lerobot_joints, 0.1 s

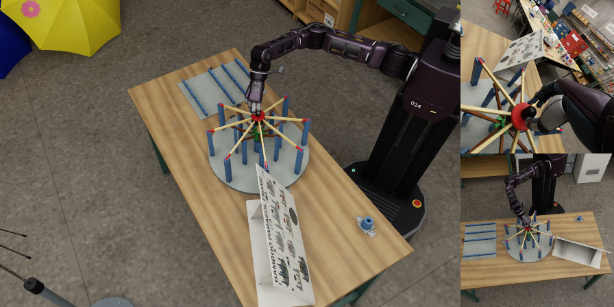R joints 110 88 -101 77 109 -68 -36, 440 -508 263, 0 -1 -100, 93 36 0, 27, tips 13 20 104, 20 59 106, 6 59 105, -8 34 54, -18 33 49. Torso joints 662. Base. Camera 1234 43 1310, -44 -39 -81, -61 79 -6
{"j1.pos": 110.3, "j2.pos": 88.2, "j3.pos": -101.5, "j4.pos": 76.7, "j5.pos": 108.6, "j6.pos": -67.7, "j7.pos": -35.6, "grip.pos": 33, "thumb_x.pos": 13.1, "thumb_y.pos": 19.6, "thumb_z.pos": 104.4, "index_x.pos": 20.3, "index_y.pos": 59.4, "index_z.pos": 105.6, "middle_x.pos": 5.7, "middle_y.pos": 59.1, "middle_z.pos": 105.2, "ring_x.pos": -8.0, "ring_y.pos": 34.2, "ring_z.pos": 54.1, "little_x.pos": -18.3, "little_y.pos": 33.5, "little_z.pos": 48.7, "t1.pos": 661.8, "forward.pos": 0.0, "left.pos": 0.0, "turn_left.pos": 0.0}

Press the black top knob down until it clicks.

{"j1.pos": 111.1, "j2.pos": 87.8, "j3.pos": -100.2, "j4.pos": 76.0, "j5.pos": 108.3, "j6.pos": -69.9, "j7.pos": -35.2, "grip.pos": 22, "thumb_x.pos": 13.1, "thumb_y.pos": 24.6, "thumb_z.pos": 104.5, "index_x.pos": 19.5, "index_y.pos": 54.6, "index_z.pos": 105.6, "middle_x.pos": 5.7, "middle_y.pos": 54.1, "middle_z.pos": 105.2, "ring_x.pos": -8.0, "ring_y.pos": 33.5, "ring_z.pos": 55.8, "little_x.pos": -18.1, "little_y.pos": 33.3, "little_z.pos": 50.5, "t1.pos": 661.8, "forward.pos": 0.0, "left.pos": -0.1, "turn_left.pos": 0.0}
